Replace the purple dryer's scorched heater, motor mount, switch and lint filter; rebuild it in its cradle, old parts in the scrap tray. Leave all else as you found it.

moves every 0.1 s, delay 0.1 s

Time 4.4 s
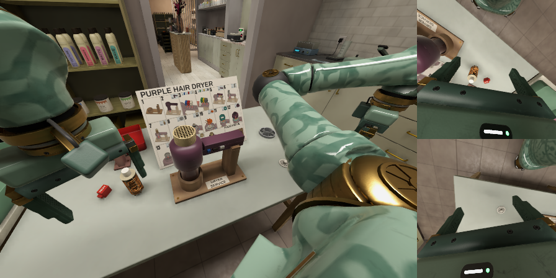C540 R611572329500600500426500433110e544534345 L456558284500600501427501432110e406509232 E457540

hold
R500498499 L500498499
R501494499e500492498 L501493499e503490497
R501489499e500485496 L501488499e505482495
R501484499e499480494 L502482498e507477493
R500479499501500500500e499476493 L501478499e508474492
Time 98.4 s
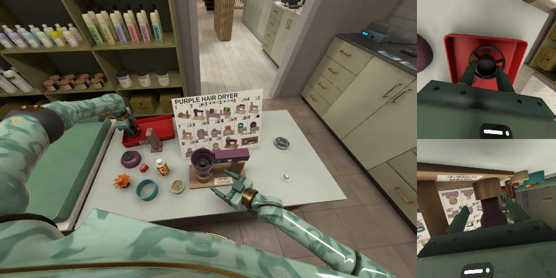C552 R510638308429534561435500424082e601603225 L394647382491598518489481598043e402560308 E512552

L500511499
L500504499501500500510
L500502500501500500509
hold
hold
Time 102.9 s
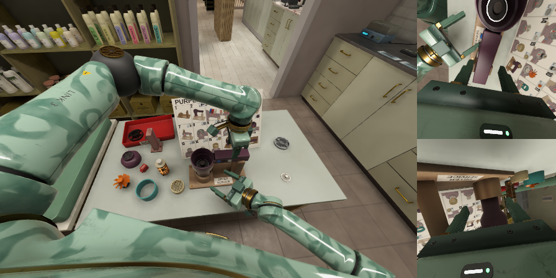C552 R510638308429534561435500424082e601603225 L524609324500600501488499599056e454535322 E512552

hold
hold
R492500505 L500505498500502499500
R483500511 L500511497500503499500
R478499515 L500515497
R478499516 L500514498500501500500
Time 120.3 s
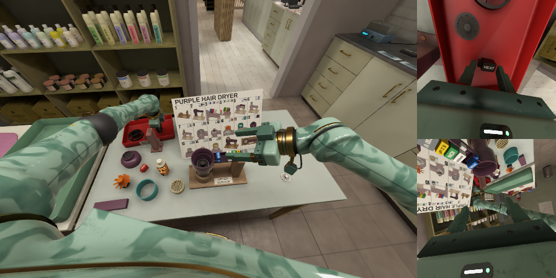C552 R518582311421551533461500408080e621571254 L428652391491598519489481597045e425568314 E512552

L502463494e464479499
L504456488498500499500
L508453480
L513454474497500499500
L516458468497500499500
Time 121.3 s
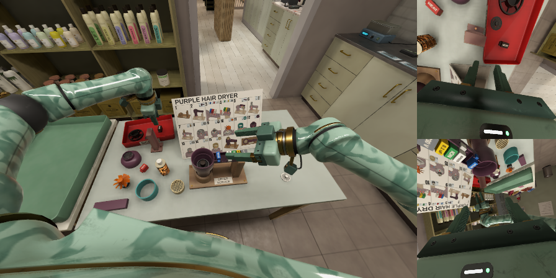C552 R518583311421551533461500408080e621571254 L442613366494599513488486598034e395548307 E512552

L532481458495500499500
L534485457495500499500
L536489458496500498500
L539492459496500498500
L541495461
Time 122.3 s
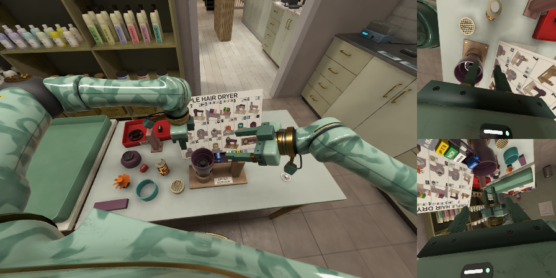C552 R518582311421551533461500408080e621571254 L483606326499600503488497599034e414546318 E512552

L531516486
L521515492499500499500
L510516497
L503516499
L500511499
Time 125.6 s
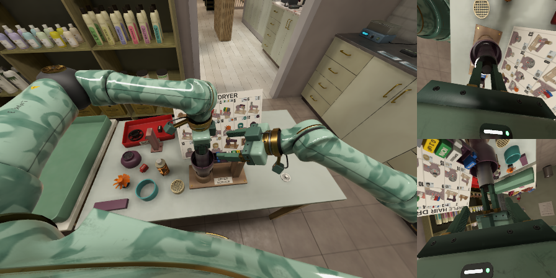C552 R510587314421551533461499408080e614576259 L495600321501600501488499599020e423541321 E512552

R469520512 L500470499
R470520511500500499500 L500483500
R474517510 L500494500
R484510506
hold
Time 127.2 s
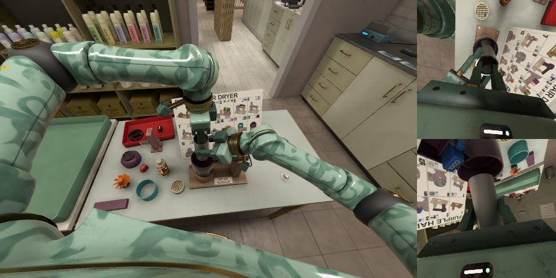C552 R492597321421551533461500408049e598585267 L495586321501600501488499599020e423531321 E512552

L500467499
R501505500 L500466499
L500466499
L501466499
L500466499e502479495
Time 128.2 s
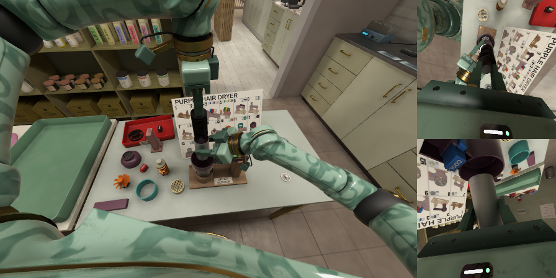C552 R492598321421551533461500408049e598585267 L494558322501600501488500599020e421513317 E512552

R500499499 L472514523501500501500
R499495494 L467520527
R499492487 L464522530
R498493474 L463523531502500501500
R498498462 L463524531
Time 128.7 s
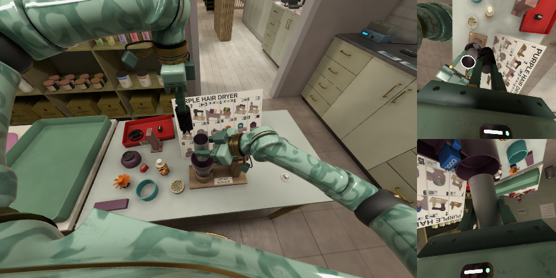C552 R492597318421551533461500408049e598585266 L480566334501600501488499599020e411521315 E512552

R499506457 L464524530502500501500
R500514458 L464524530
R502522464 L464524531502500501500
R504529471 L464525531
R506539479 L464525531502500501500
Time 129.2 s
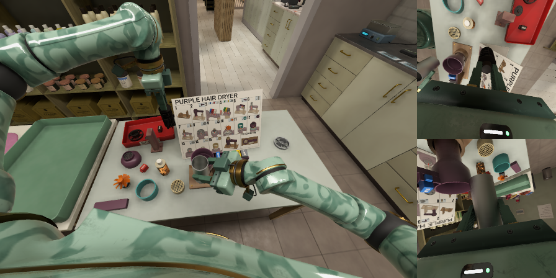C552 R493603297421551534461500408049e602594251 L458580353499600504488496599020e399534310 E512552

R507546486 L465525531503500501500
R509552494 L465525531
R510554500 L465526531502499500500
R508548503 L465526531502499500500
R506541504500500499500 L465526531503500501500
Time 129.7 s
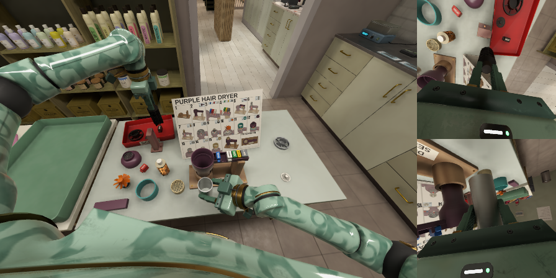C552 R496629293421551533461500408049e604597240 L439594369498600506488494599020e396543308 E512552

R503531503 L465527531
R501523501 L466527530502500501500
R501518500 L468527530
R501517499 L469527529502500501500
R501510500 L475523524
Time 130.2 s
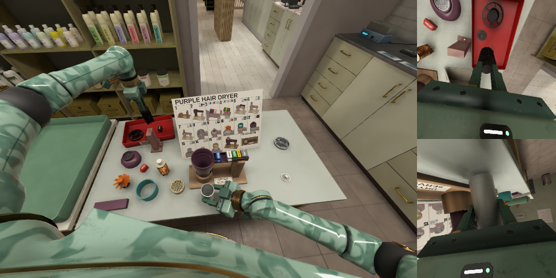C552 R497643294421551533461500408049e602598241 L420609385496600508488492599020e403550312 E512552

R501504499500500500521 L483519517502500500500
R501504499 L491517510502500500500
L497515504
R500499500500500499500 L501508501
hold
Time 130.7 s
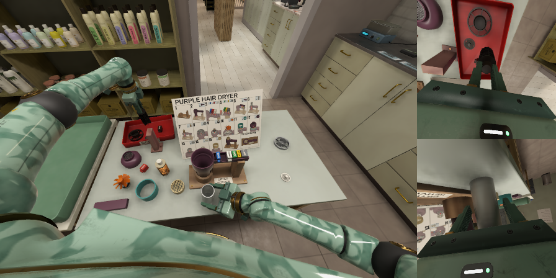C552 R497645294421551533461500408070e602598241 L413619391496599509488490599020e409553314 E512552

hold
L501499500
hold
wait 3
L502502496
L505505493
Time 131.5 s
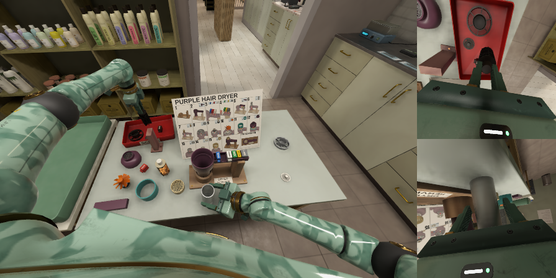C552 R497645294421552533461500408070e602598241 L414619391496599510488490599020e409554314 E512552

L504511492
L503516494
L502520497
R500500500 L501522498
L500519499
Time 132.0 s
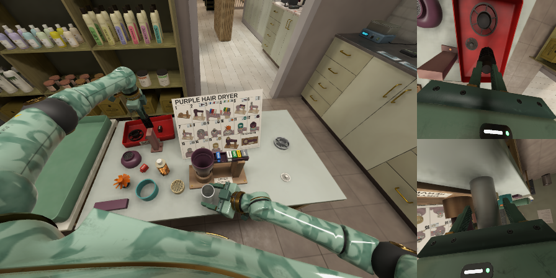C552 R497645294421552533461500408070e602598241 L416628388496599510488490599020e409558313 E512552

L500514499
L500507500
L500502500500500500512
hold
hold
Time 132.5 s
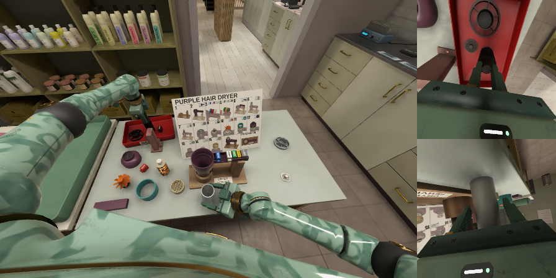C552 R497645295421552533461500408070e602598241 L415633388496599510488490599032e411560313 E512552

hold
L500499499
hold
hold
R509494496 L500490500
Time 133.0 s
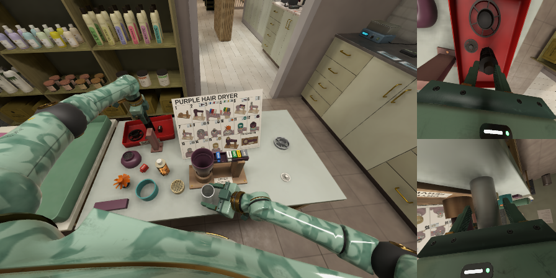C552 R497645294421552533461500408070e602598241 L415633388496599510489490599032e411560313 E512552

R518487492 L500481499
R526482489 L501479497
R530480488500499499500 L503482494
R536476490500498494500 L507482487
R540473492500497490500e532468493 L512481477499500500500
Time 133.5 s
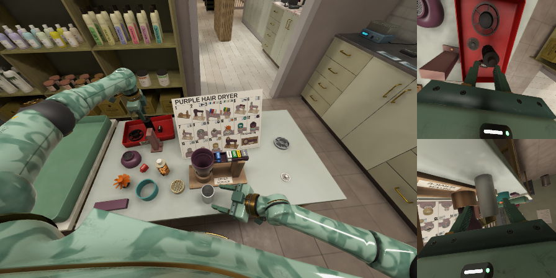C552 R511636289423555532462501408070e616589236 L417623385496599510488490599032e404556310 E512552

R543469499500496486500 L517480466498500499500e470487484
R544467506499495483500 L520480459
R543466513499494481500 L523483455497500499500
R541466518498493480500 L524488453497500499503
R539466521498492480500 L524492453497500499500
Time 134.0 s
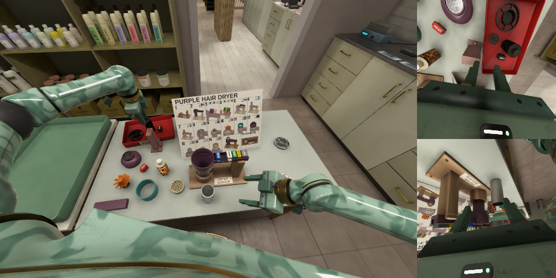C552 R532621292438574526471510405070e627572238 L426615367497600508488492599033e391551303 E512552

R537465524497491479500 L524495453496500498500
R536464527496490478500 L525498452496500498500
R534463528496490479500 L524502453497500499500
R533462528495490480500 L524506453497500499500
R532461528495490480500 L524510454497500499500
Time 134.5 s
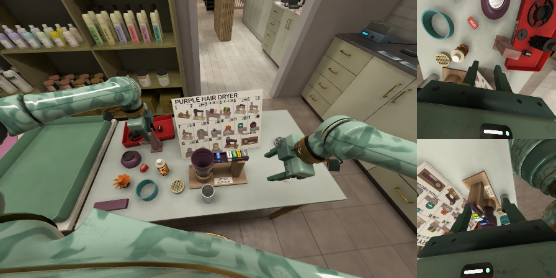C552 R552603304467593514492512401070e629553252 L439613343499600504488495599035e384549296 E512552

R530460529495491482500 L522514457497500499500
R529460528495491484500 L519516463
R526461525495493487500 L515516473498500499500
R522466520496495489500 L509515483
R517476514497496493500 L504516491
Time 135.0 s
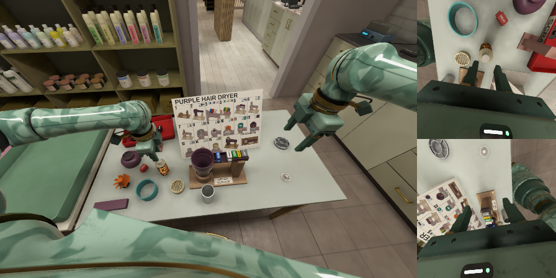C552 R567583318494600502509502400070e623536265 L449621324500600501488499599035e384552295 E512552

R512487508499497496500 L501516497
R506495504500499498500 L500510500
hold
L500500500
hold
hold
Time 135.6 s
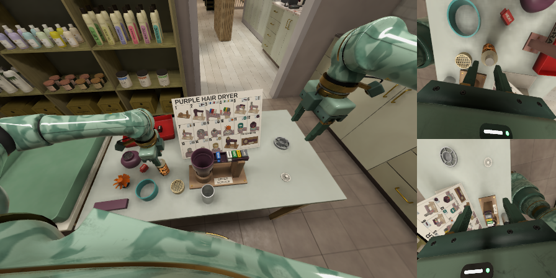C552 R571578321500600500512500401070e621530268 L449626323500600501488499599035e385555295 E512552

L499503503
L498508505
L498514505
L499517502500500499500
L499512500
hold
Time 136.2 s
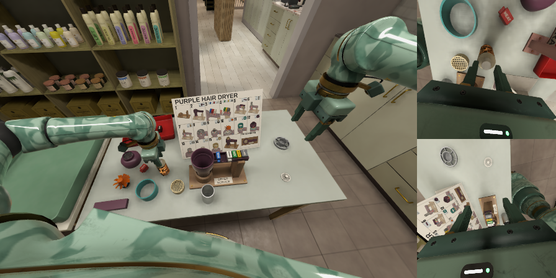C552 R571578321500600500512500401070e621530268 L449632325500600501488500599035e386558295 E512552

L500500500
hold
L500499500500500500465
hold
hold
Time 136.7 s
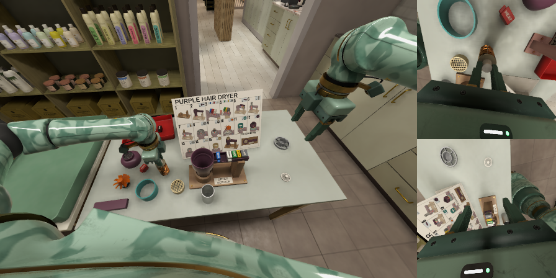C552 R571578321500600500512500401070e621530268 L449633325501600501488500599020e386558295 E512552

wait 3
L500488500
L500474499501502500500
L503460498500506500500
L506451496500509500500
L511447493500512501500
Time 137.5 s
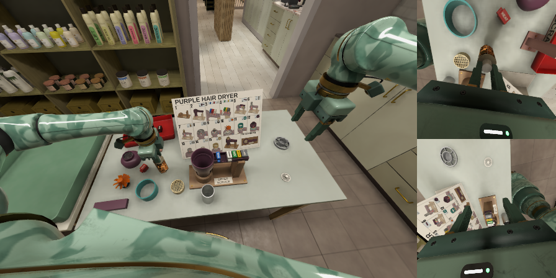C552 R571578321500600500512500401070e621530268 L449623325501600501492499600020e384554295 E512552

L517448489500514501500
L524451484500516501500
L529456481500517500500
L536464478499517500500
L541471475499518500500
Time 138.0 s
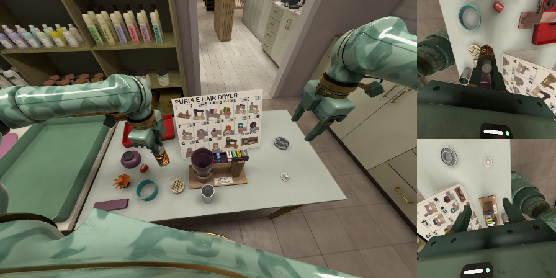C552 R571578321500600500512500401070e621530268 L459597318501600502517498598020e388544302 E512552

L545481472500518500500
L547490470500517500500
L547500470500516500500
L546509471500515500500
L543517473499513500500
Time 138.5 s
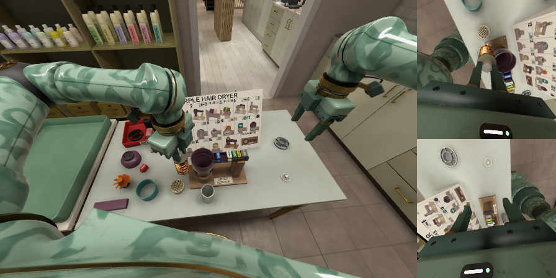C552 R571578321500600500512500401070e621530268 L483589304500600502547499588020e412539318 E512552

L538521476499511499500
L527522483500507499500
L516520490500504499500
L507520495
L502520498
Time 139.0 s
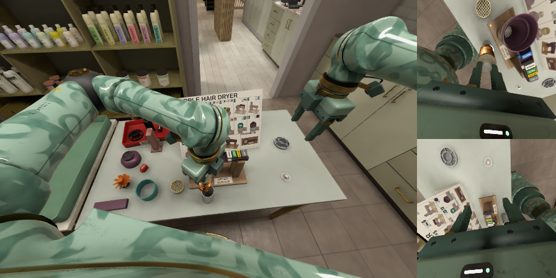C552 R571578321500600500512500401070e621530268 L500600293500600501561499579020e434548322 E512552

L500513500
hold
hold
hold
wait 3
L502502500
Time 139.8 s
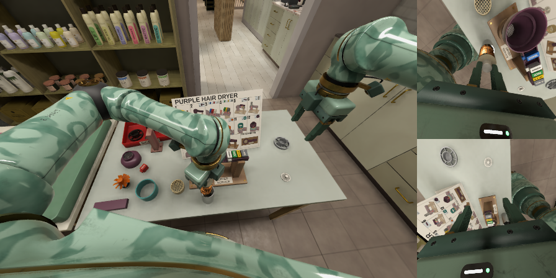C552 R571578321500600500512500401070e621530268 L500605293501600501561499579020e434551322 E512552

L503506501
L503508501
L501507500e498511498
L500507499
L500507499
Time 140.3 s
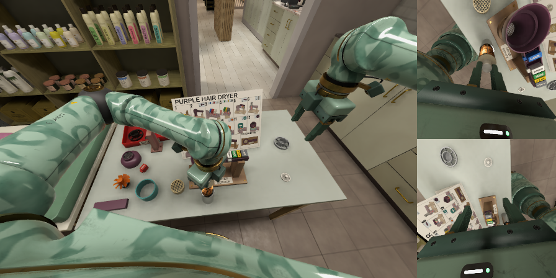C552 R571578321500600500512500401070e621530268 L501608294500600501561499579020e434554321 E512552

L500504500
hold
hold
L499501499500500500500
hold
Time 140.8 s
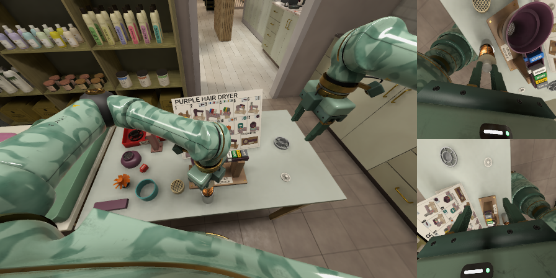C552 R571578321500600500512500401070e621530268 L501609294501600501561499579020e434556320 E512552

hold
L499510500
L500520500
L499527499
L499529499
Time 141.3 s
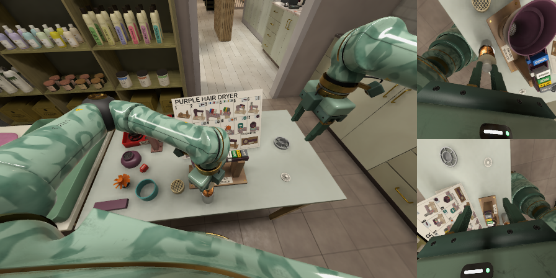C552 R571578321500600500512500401070e621530268 L501616294501600501561499579020e434561319 E512552

L500530499
L500530499
L500527499
L499524499e495520489
L499520499
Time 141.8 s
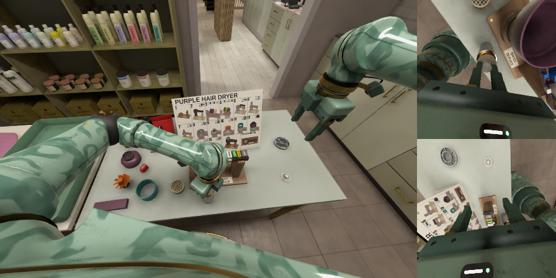C552 R571578321500600500512500401070e621530268 L501628294500600501562499579020e433569315 E512552

L500517499
L500516499
L500515499
L500512499
hold
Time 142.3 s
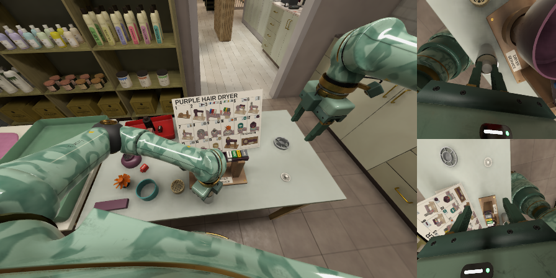C552 R571578322500600500512500401070e621531268 L501635294500600501562499579021e432575313 E512552

hold
L500513499
L500515500
hold
R501500501
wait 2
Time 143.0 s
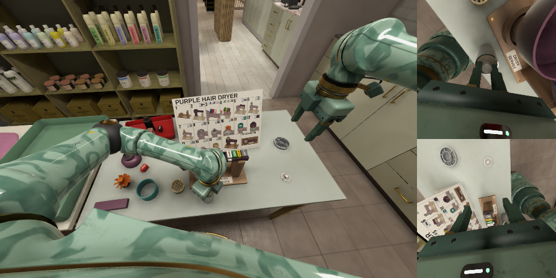C552 R571578322500600500512500401070e621531268 L502635294501600501562499579021e432575313 E512552

hold
L500504499
L499493499
L499482500
L499475499
L500483499
hold
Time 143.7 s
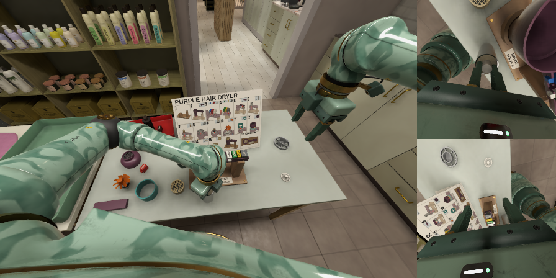C552 R571578321500600500512500401070e621530268 L501628294501600501561499579020e432570315 E512552

hold
L500499500
hold
hold
hold
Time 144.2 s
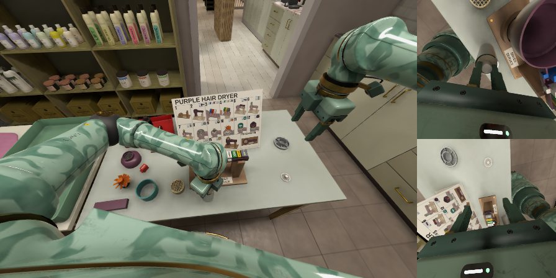C552 R571578321500600500512500401070e621530268 L501627294501600501562499579020e432570315 E512552

L499491499
L498481498500498500500
L496470496500494500500e501480509
L494462495500490500500
L493454497500485500500
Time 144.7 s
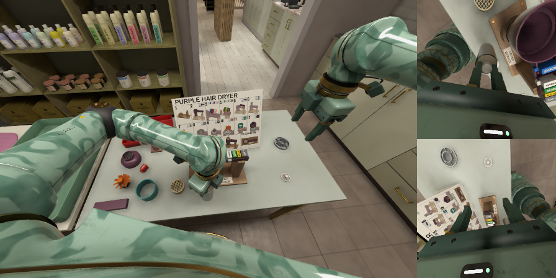C552 R571578321500600500512500401070e621530268 L500617293501600501557499582020e432564318 E512552

L492449501499481500500
L492450507499479501500
L492453514500478501500e489456504
L495458523500478500500
L496465530500479500500
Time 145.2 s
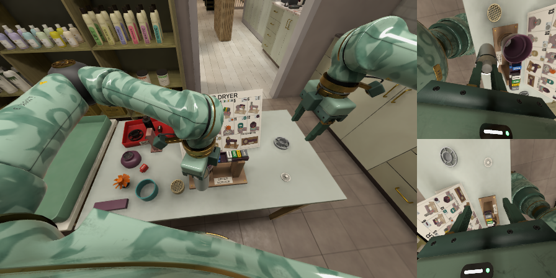C552 R571578321500600500512500401070e621530268 L496592296501600501525499597020e430541322 E512552

L498472536500480500500
L500480539500482500500
L501489539500486500500
L502496535501490500500
L501503524501493500500
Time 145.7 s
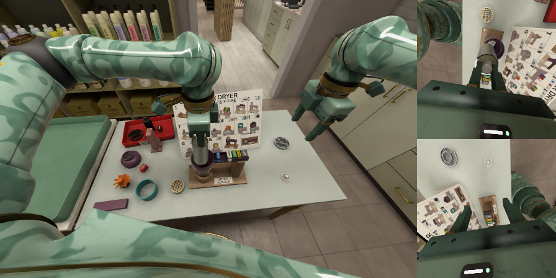C552 R571578321500600500512500401070e621530268 L496581317501600500492500600020e424530321 E512552

L501508513501496500500
L501514505
L500516500e501516501
L500511499
L500504499
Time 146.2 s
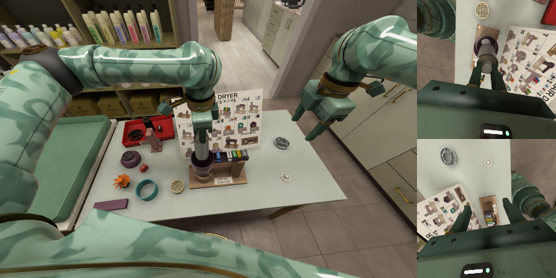C552 R571578321500600500512500401070e621530268 L496587321501600501488499599020e424535321 E512552

hold
hold
hold
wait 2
L500507498
L500515497
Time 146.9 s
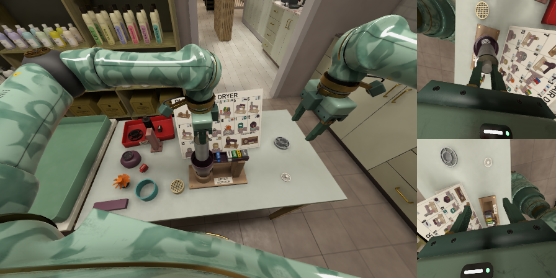C552 R571578321500600500512500401070e621530268 L497588321501600501488499599020e424536321 E512552

L500523498
L500526499
L500528499
L500528499
L500527499
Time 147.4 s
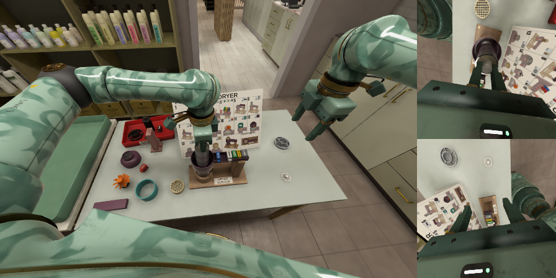C552 R571578321500600500512500401070e621530268 L497601320500600501488499599020e424546321 E512552

L500523499
L500513500
L500504500
hold
hold
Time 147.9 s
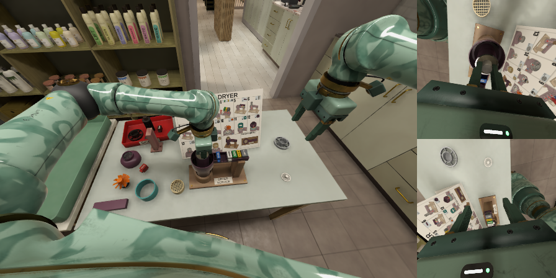C552 R571578321500600500512500401070e621530268 L497609320500600501488499599020e424550320 E512552

L500507499
L500516499
L500522500
L500524500e499520494
L500524499
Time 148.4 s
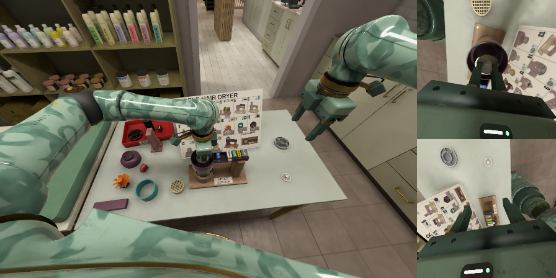C552 R571578321500600500512500401070e621530268 L497617320500600501488499599020e425554319 E512552

L500523499500500499500
L500521500
L499518500
L500514499
L500511499
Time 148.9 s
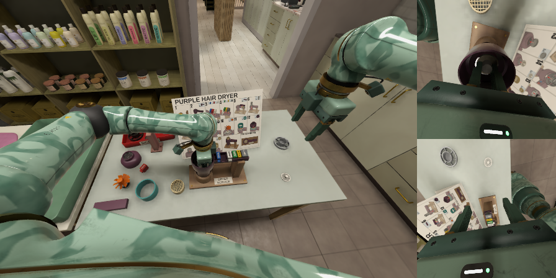C552 R571578321500600500512500401070e621530268 L497629320501600501488499599020e425564316 E512552

hold
L499502499
hold
hold
L499501500
hold
hold
L500501499500500500510
L500501499500500500508
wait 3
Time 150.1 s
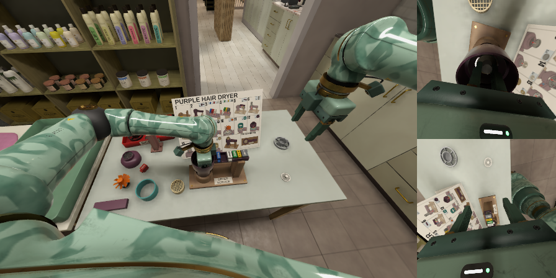C552 R571578321500600500512500401070e621530268 L497630320501600501488499599020e425565316 E512552

hold
L499501500
hold
hold
L499490500
L499478500
